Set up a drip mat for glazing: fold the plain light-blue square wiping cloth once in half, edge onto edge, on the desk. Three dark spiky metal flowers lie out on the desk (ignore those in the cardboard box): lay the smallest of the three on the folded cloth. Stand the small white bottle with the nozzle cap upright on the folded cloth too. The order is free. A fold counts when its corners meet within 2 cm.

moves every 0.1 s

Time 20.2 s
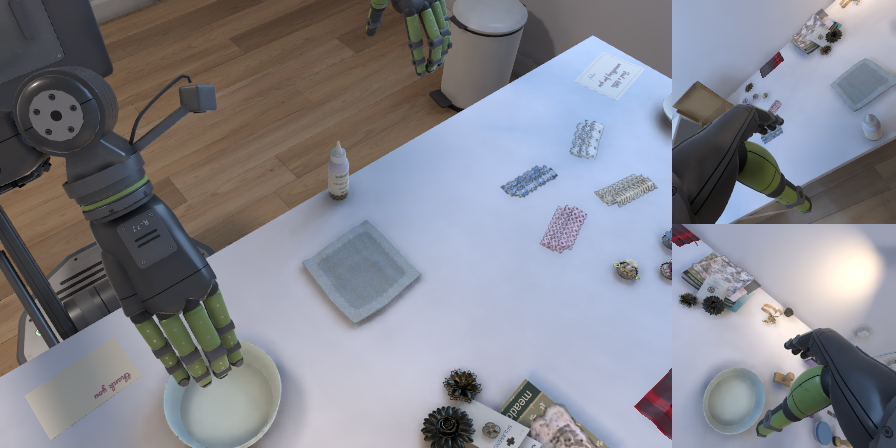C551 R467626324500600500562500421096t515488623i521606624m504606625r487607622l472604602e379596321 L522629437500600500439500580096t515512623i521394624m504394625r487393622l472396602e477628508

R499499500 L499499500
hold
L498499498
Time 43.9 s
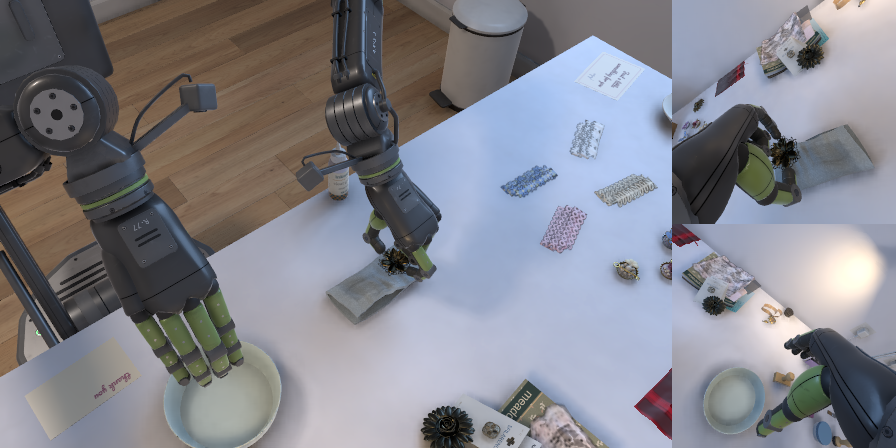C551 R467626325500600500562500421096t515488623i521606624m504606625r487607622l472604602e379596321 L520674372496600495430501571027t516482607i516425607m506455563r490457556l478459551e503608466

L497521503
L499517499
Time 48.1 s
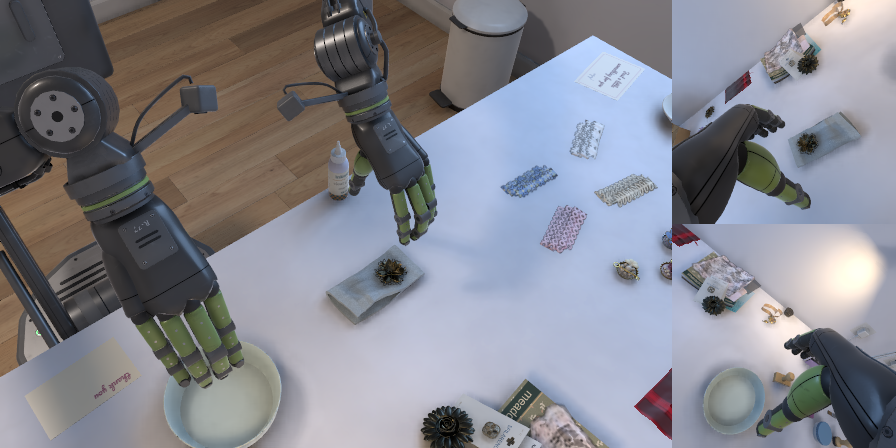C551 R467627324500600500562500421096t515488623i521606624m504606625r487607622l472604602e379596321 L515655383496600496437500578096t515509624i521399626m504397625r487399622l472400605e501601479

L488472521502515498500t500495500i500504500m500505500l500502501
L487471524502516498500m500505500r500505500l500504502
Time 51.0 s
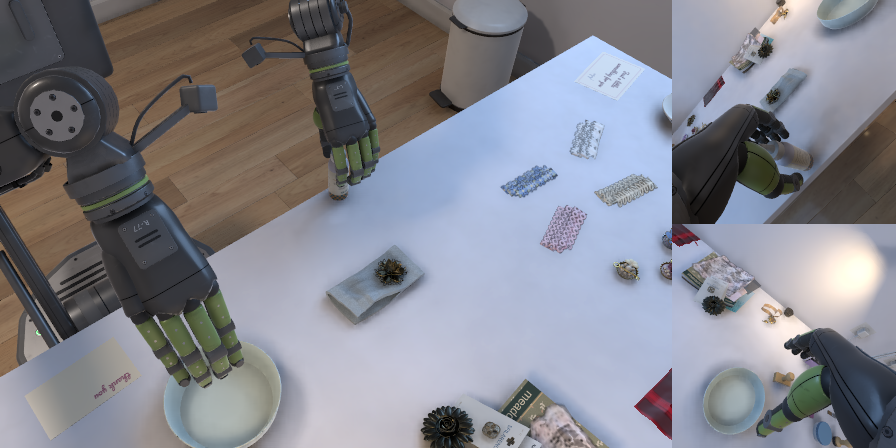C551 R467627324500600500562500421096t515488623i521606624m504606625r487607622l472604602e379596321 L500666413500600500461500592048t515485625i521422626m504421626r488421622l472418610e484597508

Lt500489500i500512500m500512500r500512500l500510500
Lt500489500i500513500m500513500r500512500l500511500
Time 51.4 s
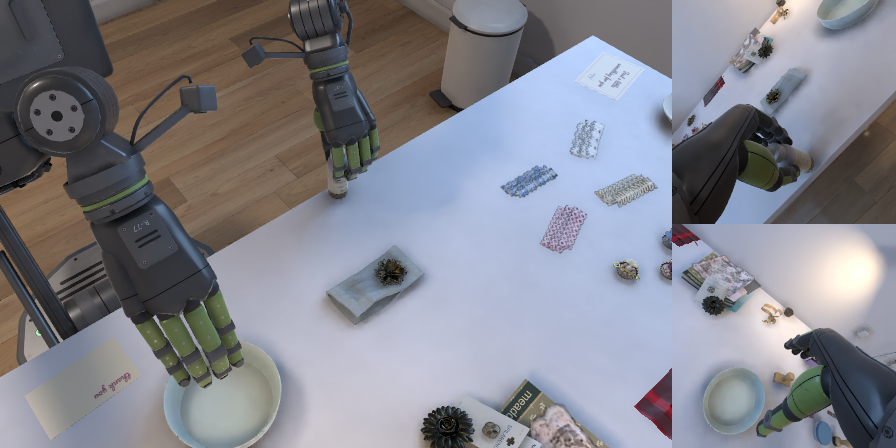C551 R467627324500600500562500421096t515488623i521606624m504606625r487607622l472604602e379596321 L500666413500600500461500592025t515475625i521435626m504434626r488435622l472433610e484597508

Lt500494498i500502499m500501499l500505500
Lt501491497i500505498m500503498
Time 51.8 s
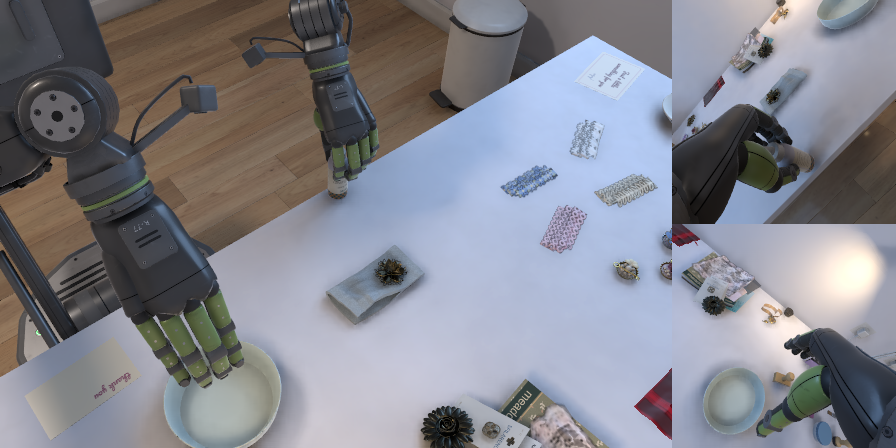C551 R467627324500600500562500421096t515488623i521606624m504606625r487607622l472604602e379596321 L500666413500600500461500592025t515474624i521434625m504433626r488439622l472438610e484597508

Lt501489497i499508498m500505498r500501500l500501500
hold
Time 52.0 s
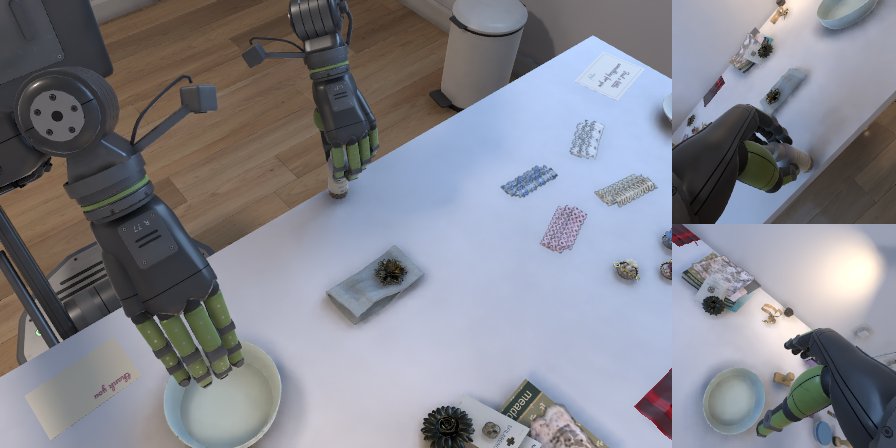C551 R467627324500600500562500421096t515488623i521606624m504606625r487607622l472604602e379596321 L500666413500600500461500592024t515473624i521435625m504433625r488440622l472438610e484597508

Lm500505499
L498497500
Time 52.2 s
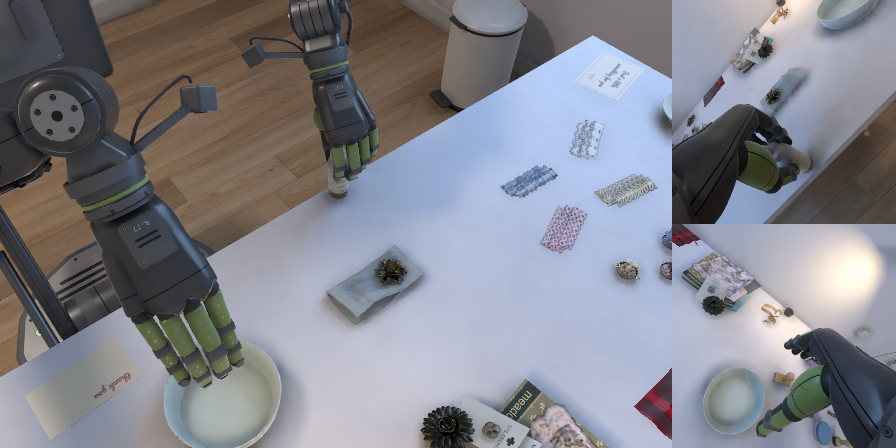C551 R467627324500600500562500421096t515488623i521606624m504606625r487607622l472604602e379596321 L500666413500600500461500592024t515473624i521435625m504434625r488440622l472439610e484597508

L499491500
L500484497
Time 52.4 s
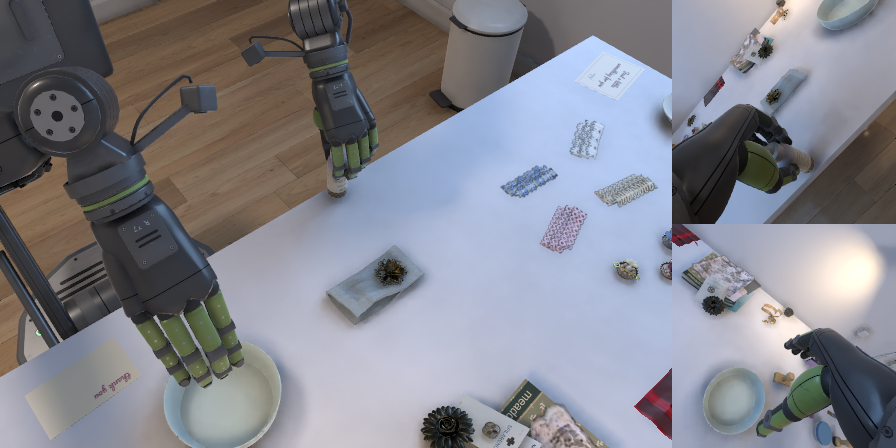C551 R467627324500600500562500421096t515488623i521606624m504606625r487607622l472604602e379596321 L500665413500600500461500592024t515473624i521435625m504434626r488440622l472439610e484597509

L501477489
L502476478
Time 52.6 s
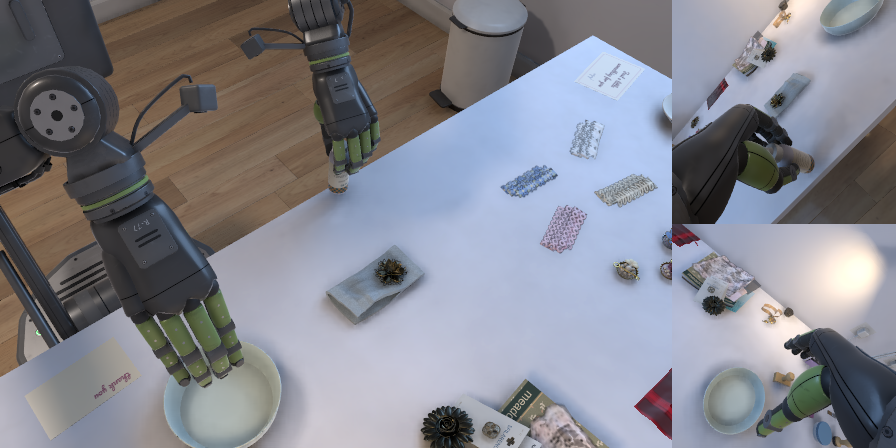C551 R467626324500600500562500421096t515488623i521606624m504606625r487607622l472604602e379596321 L500660411500600500461500592024t516473624i521436625m504434626r488440622l472439610e485597508

L505484464
L507493454
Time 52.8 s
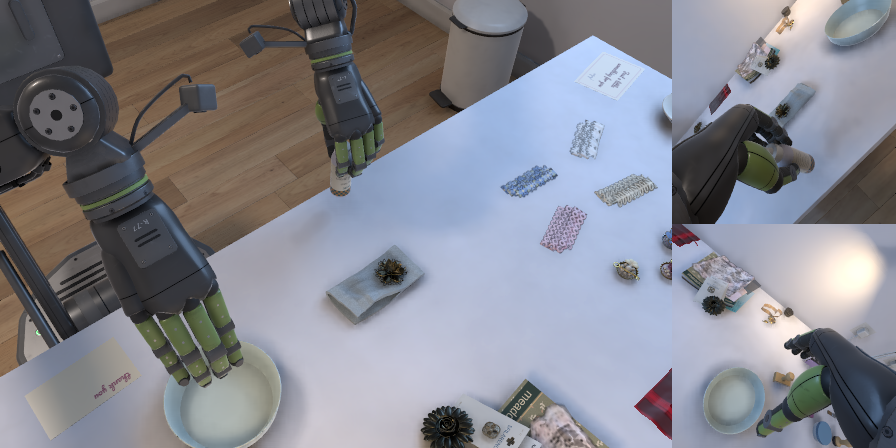C551 R467626324500600500562500421096t515488623i521606624m504606625r487607622l472604602e379596321 L501656404500600500461500592024t516473624i521436625m504434626r488441622l472439610e490598502

L507498450e529505453
L507499450500500499500t499489497i500506498e525501451
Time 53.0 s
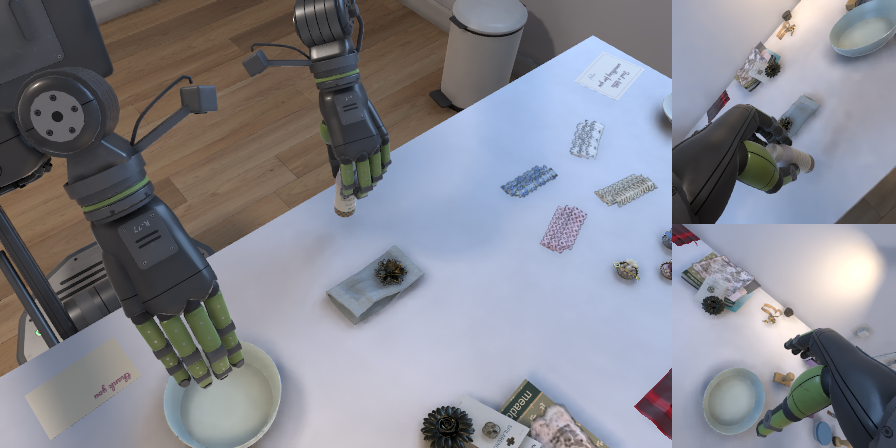C551 R467627324500600500562500421096t515488623i521606624m504606625r487607622l472604602e379595321 L503656393499600500461499592024t516473624i521436625m504434626r488441622l472439610e496600491

L507498451
L507499452
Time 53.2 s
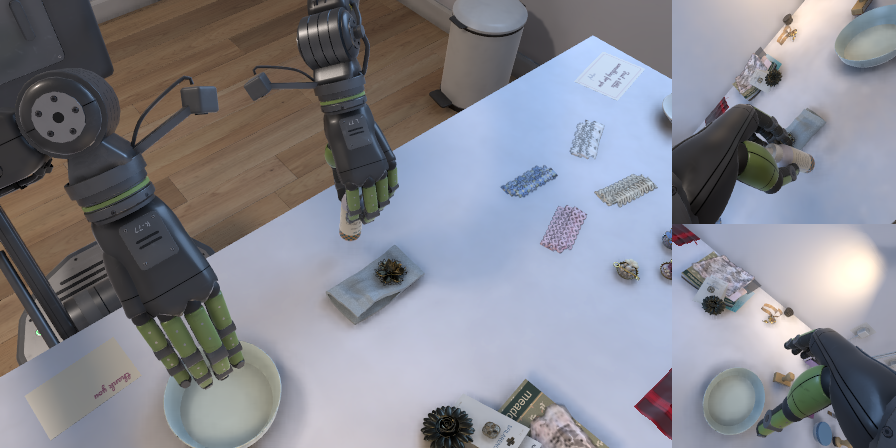C551 R467627324500600500562500421096t515488623i521606624m504606625r487607622l472604602e379596321 L505656382500600500461499592024t515473624i521436625m504433626r488440622l472439610e500600480

L507499453
L506502458
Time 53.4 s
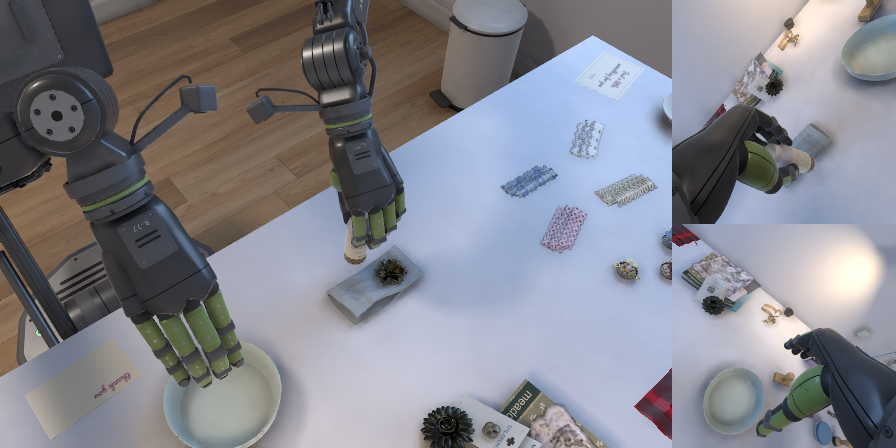C551 R467627324500600500562500421096t515488623i521606624m504606625r487607622l472604602e379596321 L507657372500600501461499592024t515473624i521436625m504433626r488440622l472439610e503601470

L503511474
L500517489
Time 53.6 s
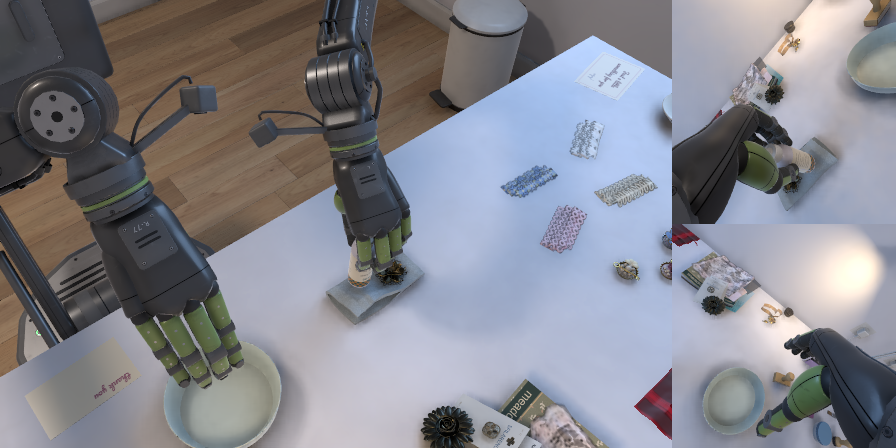C551 R467627324500600500562500421096t515488623i521606624m504606625r487607622l472604602e379596321 L508658366500600500461499592024t515473624i521436625m504433626r488440622l472439610e504602463

L499515498
L499509500
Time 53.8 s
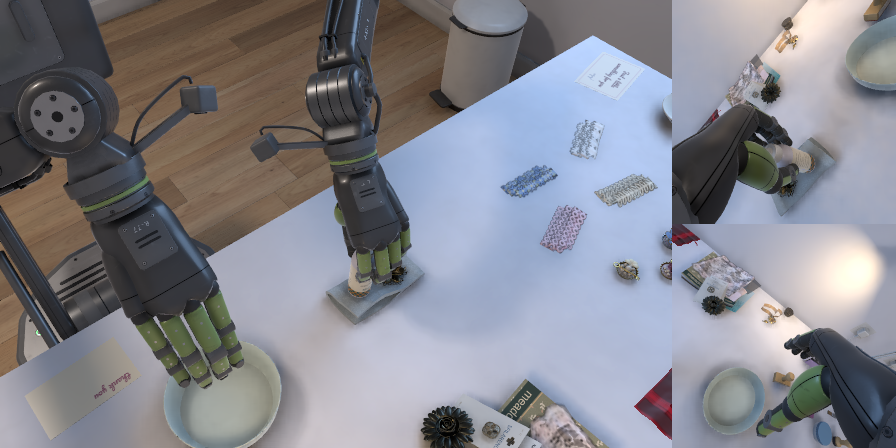C551 R467627324500600500562500421096t515488623i521606624m504606625r487607622l472604602e379596321 L508662365500600501461499592024t515473624i521436625m504433626r488440622l472439610e504603462

L499504501
hold
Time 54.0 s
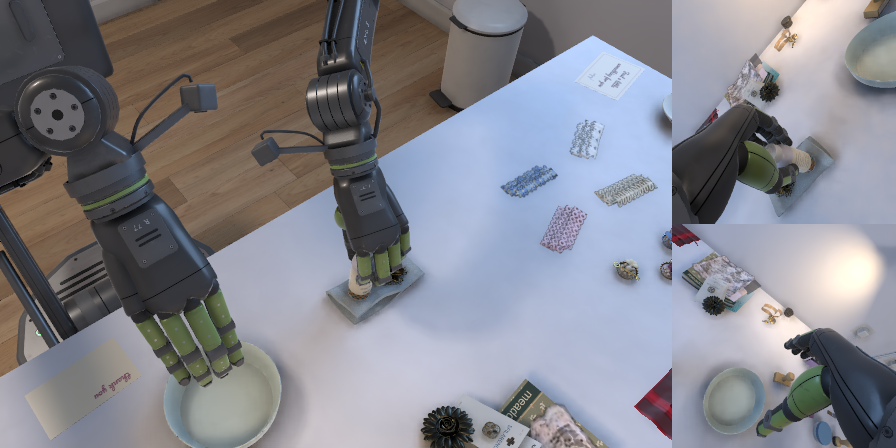C551 R467626325500600500562500421096t515488623i521606624m504606625r487607622l472604602e379596321 L508664365500600500461500592024t515473624i521436625m504433626r488440622l472439610e504604462

hold
Lt501493499i500504500m500504499
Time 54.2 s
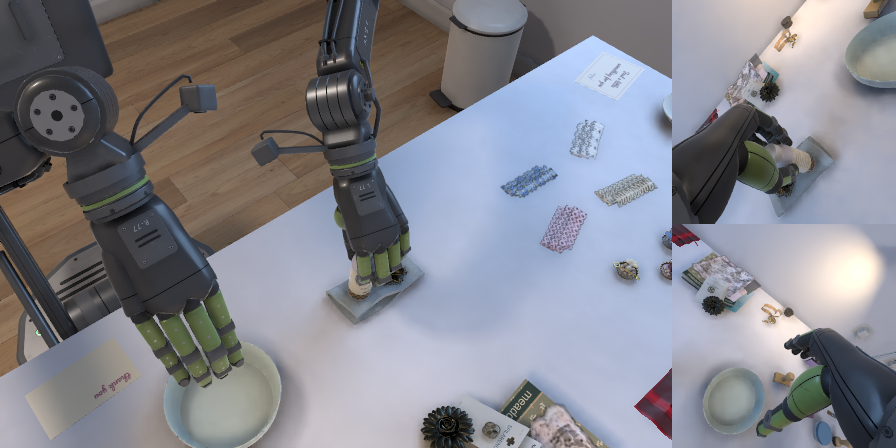C551 R467626324500600500562500421096t515488623i521606624m504606625r487607622l472604602e379596321 L508664365500600500461500592024t515473624i521436625m504433626r488440622l472439610e504604462

Lt500498500i500501500m500501500
Lt500502500i500499500m500498500r500498500l500498500
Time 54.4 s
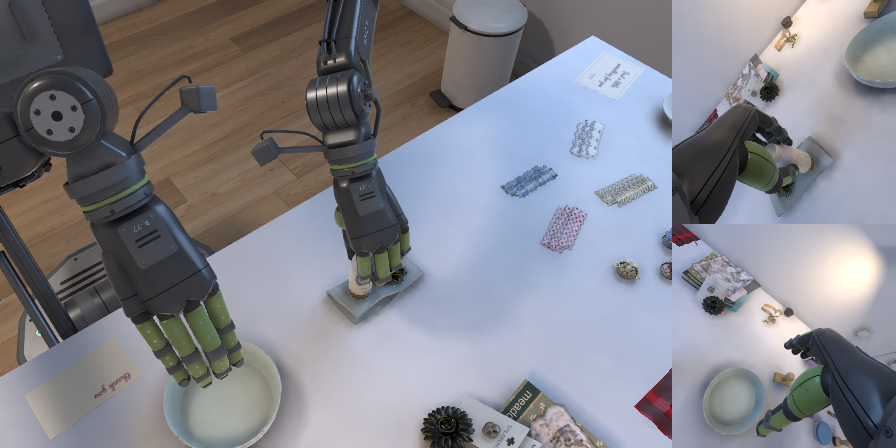C551 R467627324500600500562500421096t515488623i521606624m504606625r487607622l472604602e379596321 L508664365500600500461500592025t515474624i521436626m504433626r488440622l472439610e504604462

Lt500503500i500496500m500496500r500496500l500496500
Lt500506500i500492500m500492500r500491500l500492500
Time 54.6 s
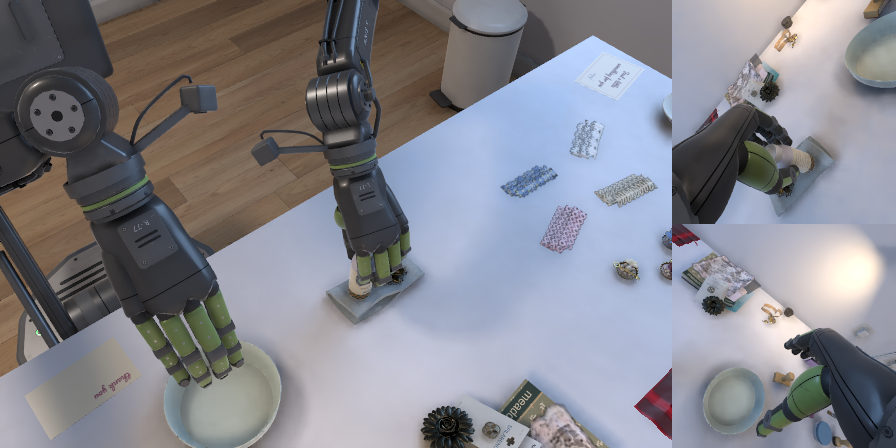C551 R467627324500600500562500421096t515488623i521606624m504606625r487607622l472604602e379596321 L508664365500600500461500592027t515475624i521435625m504432626r488440622l472438610e504604462

Lt500510500i500489500m500490500r500487500l500486500
Lt500507500m500493499
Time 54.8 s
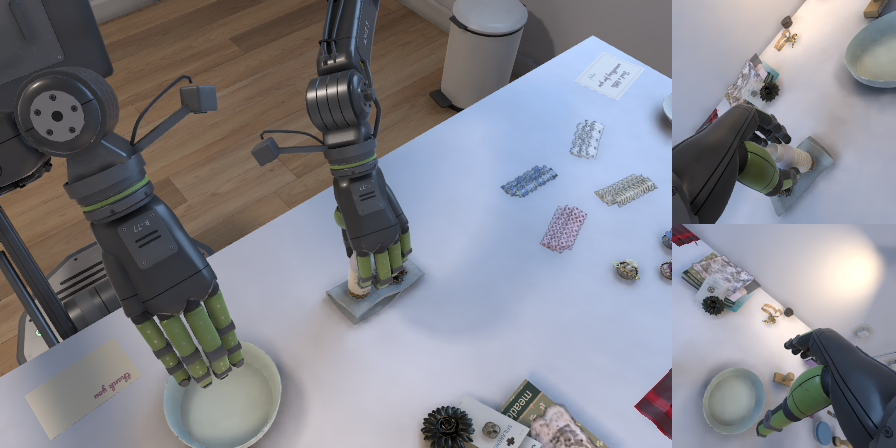C551 R467627324500600500562500421096t515488623i521606624m504606625r487607622l472604602e379596321 L508664365500600500461500592038t515480624i521428625m504426626r488432622l472430610e504604462

Lr500490500l501490499
hold
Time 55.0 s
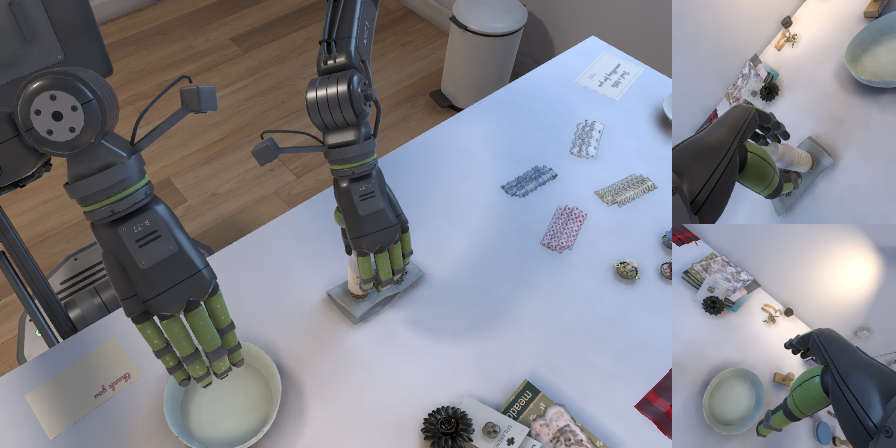C551 R467627324500600500562500421096t515488623i521606624m504606625r487607622l472604602e379596321 L508664365500600500461500592046t515483624i521423625m504422625r488425622l472423610e504604462

hold
L499497500t500503500i500497500m500498500r500497500l500496500
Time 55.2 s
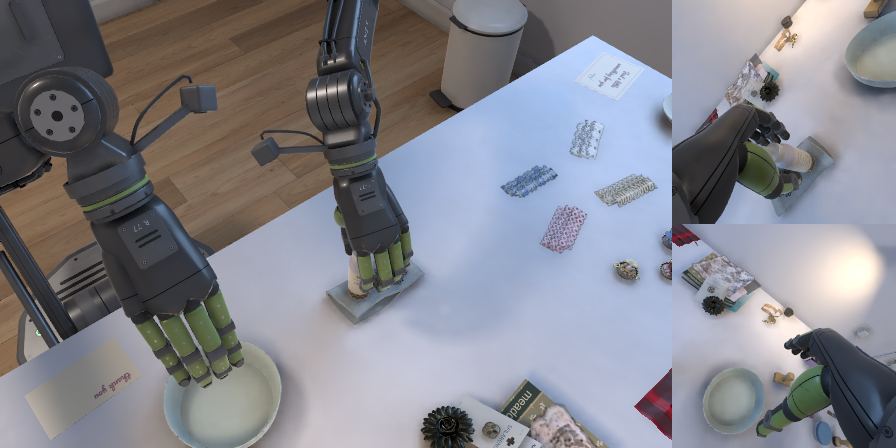C551 R467627324500600500562500421096t515488623i521606624m504606625r487607622l472604602e379596321 L508664365500600500461500592046t515484624i521423625m504422625r488423622l473421609e504604462

L499492500
L499485500t500505500i500495500m500496500r500495500l500496500
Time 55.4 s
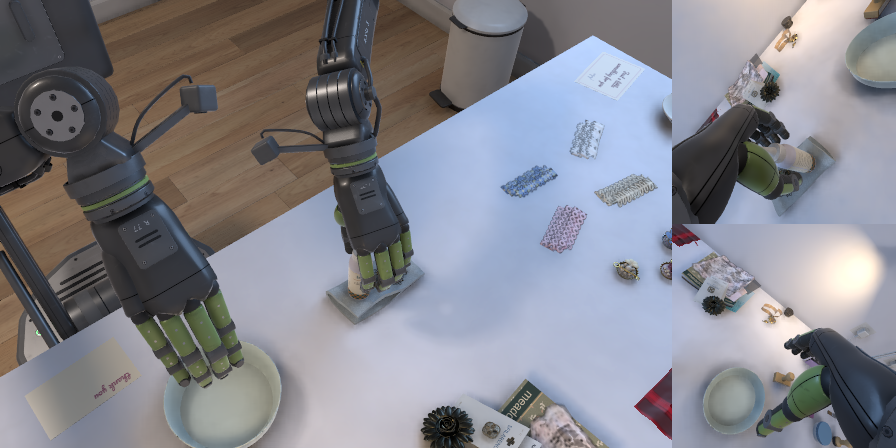C551 R467627324500600500562500421096t515488623i521606624m504606625r487607622l472604602e379596321 L508663365500600500461500592050t514486624i521421625m503421625r487421622l472418609e504604462

L499475500l500497500e501488501
L499466501t501505500i500495500m501495500r500495500l500495500
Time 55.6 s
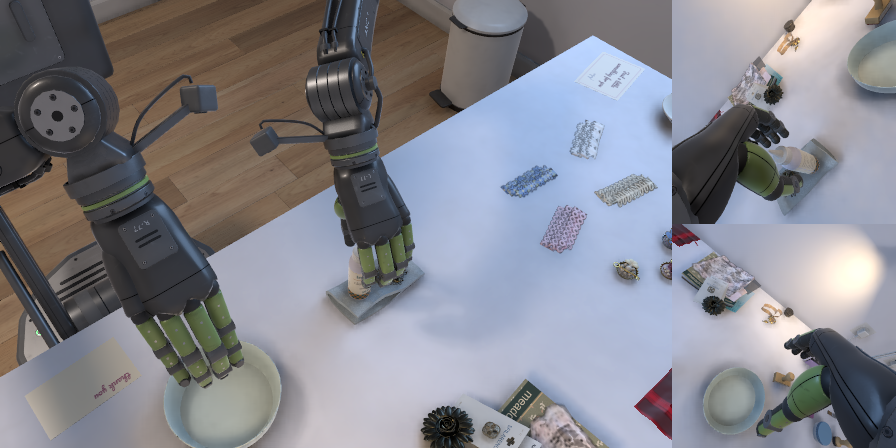C551 R467627324500600500562500421096t515488623i521606624m504606625r487607622l472604602e379596321 L508658365500600500461500592055t514488624i521418625m503419625r487418622l472416609e504601463

L499460501
L503459503t500505500i500495500m500495500r500495500
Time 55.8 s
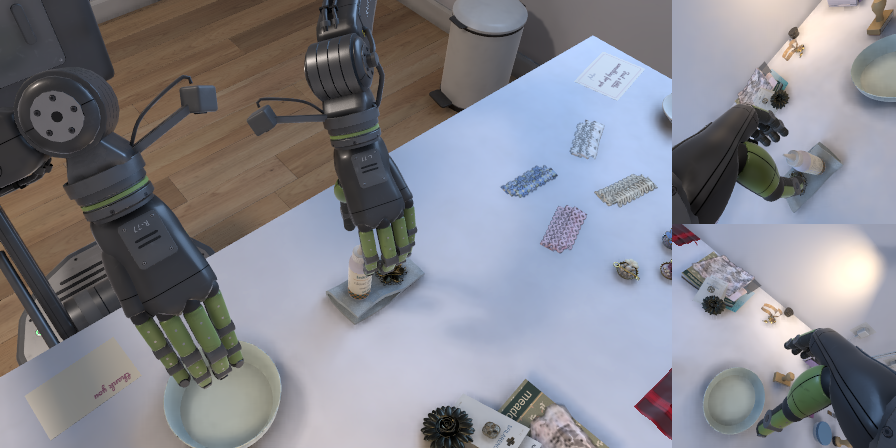C551 R467626324500600500562500421096t515488623i521606624m504606625r487607622l472604602e379596321 L508650365500600500461500592060t515491624i521416625m504416625r487415622l472413609e504598463

L513465511t500503500
L522471519t500505500i500495500m500495500r500495500l501498500
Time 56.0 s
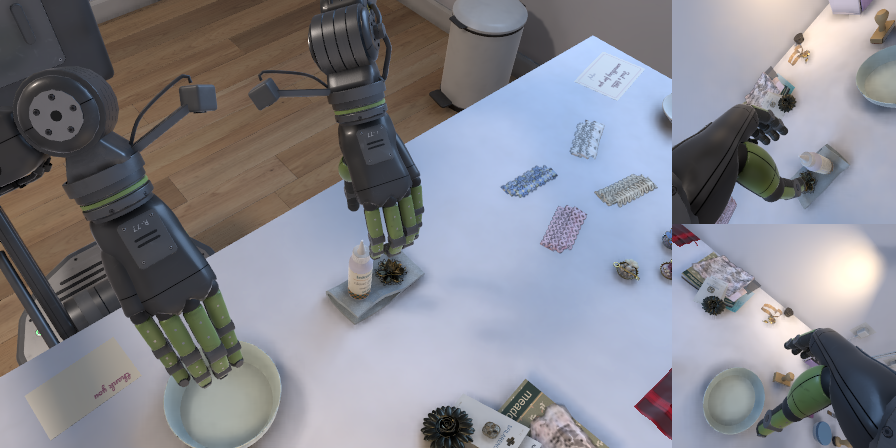C551 R467626324500600500562500421096t515488623i521606624m504606625r487607622l472604602e379596321 L509644366500600500461500592064t515492624i521414625m504414625r487413622l472412609e504596465

L526476521t500503500i500497500
L523482519t500505500i500496500m500495500r500496500l500496499
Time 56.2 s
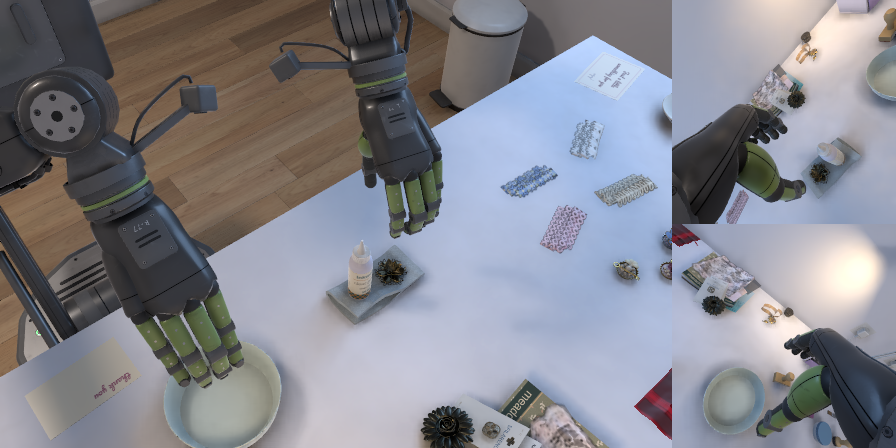C551 R467627324500600500562500421096t515488623i521606624m504606625r487607622l472604602e379596321 L517637371500600500461500592070t515495624i521411625m504411625r487410622l473410609e503595469

L516488513i500497500l499496498
L509492508
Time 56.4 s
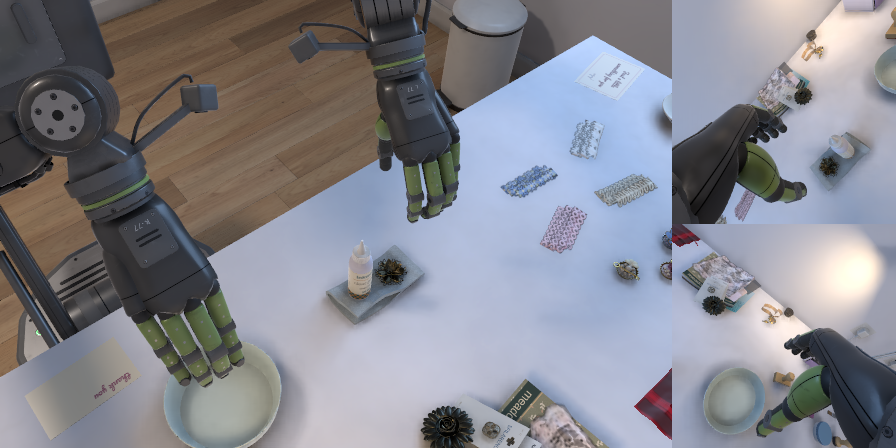C551 R467627324500600500562500421096t515488623i521606624m504606625r487607622l472604602e379596321 L520635374500600500461500592073t515497624i521409625m504409625r487409622l473409608e502595471

L503496504
Ll500497499
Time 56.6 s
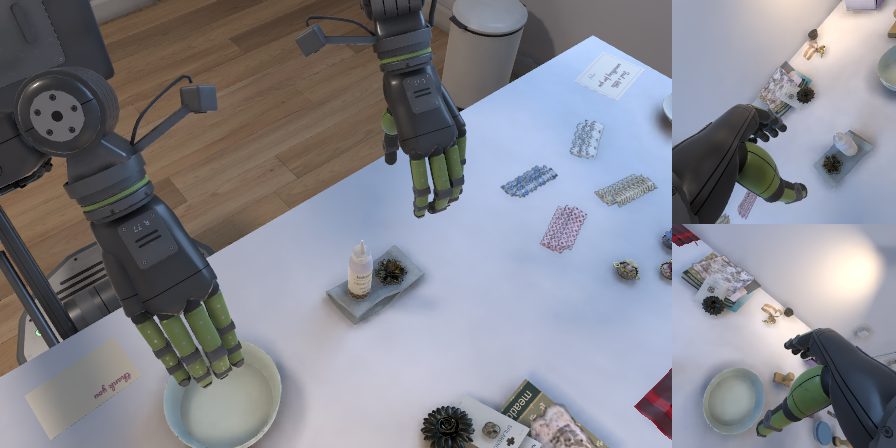C551 R467627324500600500562500421096t515488623i521606624m504606625r487607622l472604602e379596321 L522634375500600500461500592076t515499624i521408625m504408625r487408622l473409609e502595472

hold
hold
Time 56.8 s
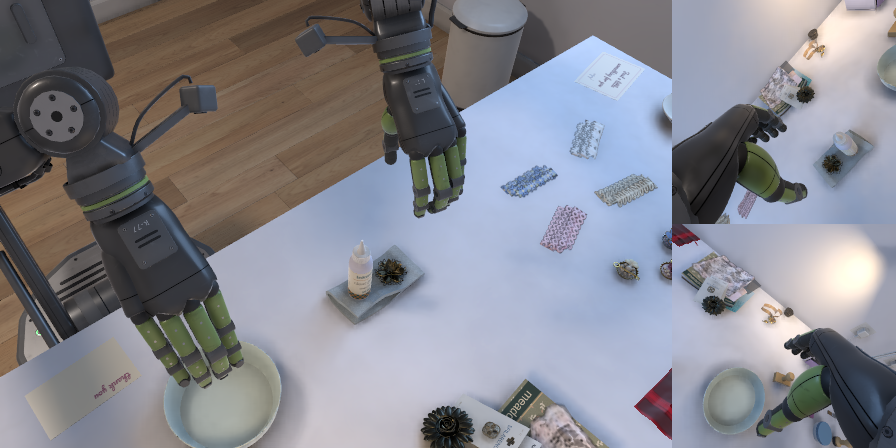C551 R467627324500600500562500421096t515488623i521606624m504606625r487607622l472604602e379596321 L522634375500600500461500592076t515499624i521408625m504408625r487408622l473407608e502595472

hold
hold
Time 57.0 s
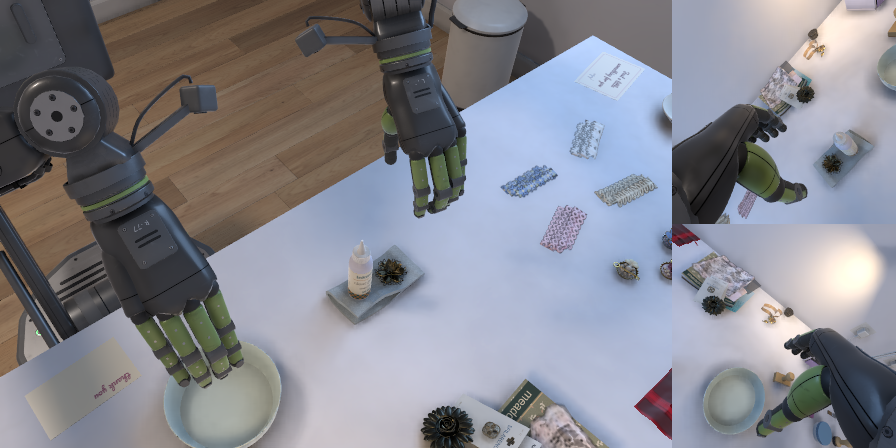C551 R467627324500600500562500421096t515488623i521606624m504606625r487607622l472604602e379596321 L522634375500600500461500592076t515499624i521408625m504408625r487408622l473406607e502595472

hold
hold
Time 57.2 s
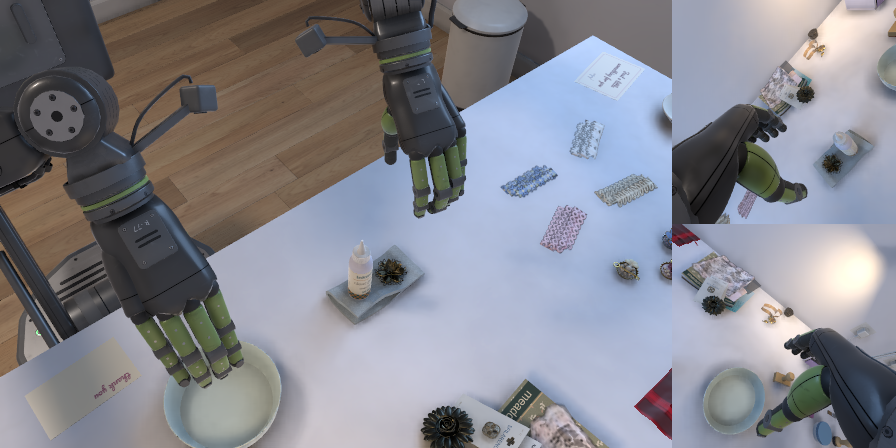C551 R467627324500600500562500421096t515488623i521606624m504606625r487607622l472604602e379596321 L522634375500600500461500592076t515499624i521408625m504408625r487408622l473406607e502595472

hold
hold
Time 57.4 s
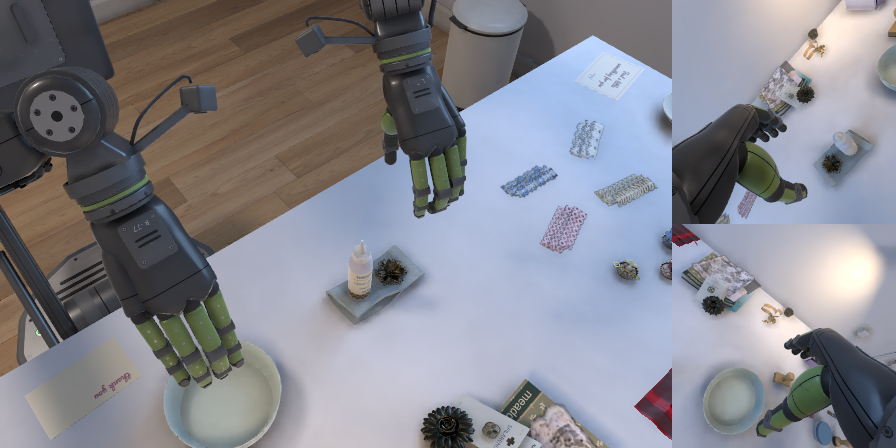C551 R467627324500600500562500421096t515488623i521606624m504606625r487607622l472604602e379596321 L522634375500600500461500592076t515499624i521408625m504408625r487408622l473406607e502595472

hold
hold
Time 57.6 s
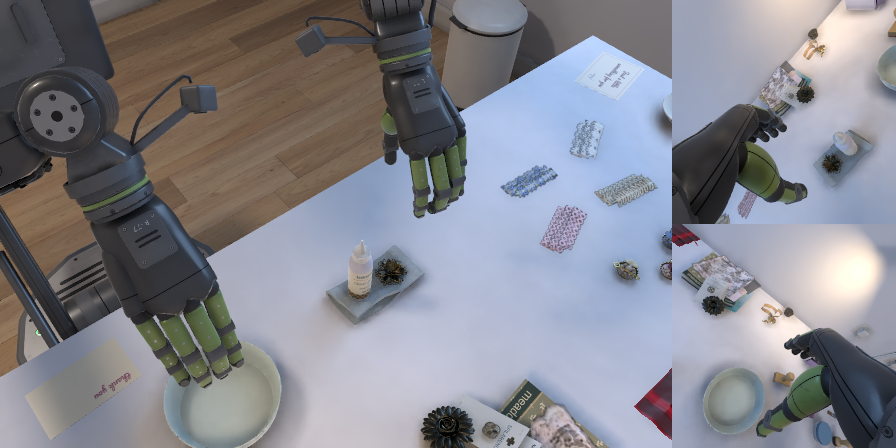C551 R467627324500600500562500421096t515488623i521606624m504606625r487607622l472604602e379596321 L522634375500600500461500592076t515499624i521408625m504408625r487408622l473406607e502595472

done
